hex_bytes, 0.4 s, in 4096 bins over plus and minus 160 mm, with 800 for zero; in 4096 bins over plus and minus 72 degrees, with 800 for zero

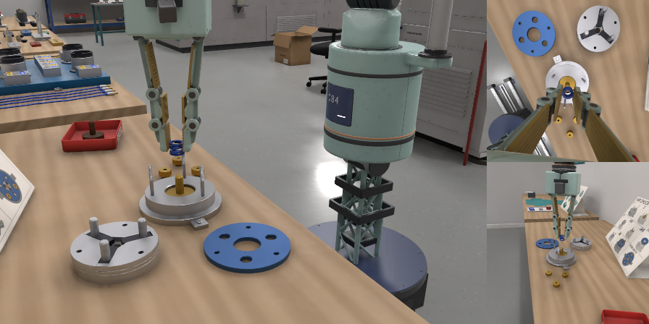R -112 250 745, -1 100 0, -100 -1 4, 24. Camera 1231, 0 37 93, 100 1 0

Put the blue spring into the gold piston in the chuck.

7FE7F896A800800800E58
